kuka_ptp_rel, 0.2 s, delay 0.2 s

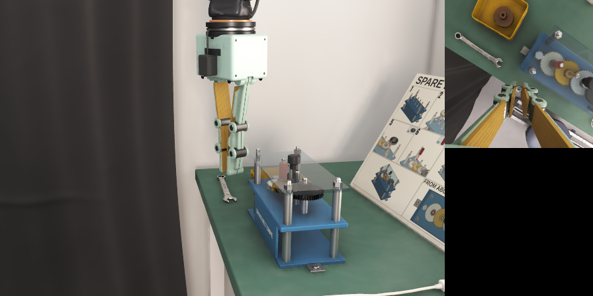R joints 37 48 92 0 40 29, 709 -518 118, 1 -1 -100, -92 -40 0, 12. Torso joints 202. Base. Camera -143 -348 370, 95 -17 -25, -18 -98 0

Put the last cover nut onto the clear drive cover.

PTP_REL {A1 0.09, A2 -1.14, A3 -0.72, A4 -0.11, A5 1.83, A6 -17.33}
GRIP(0.0)
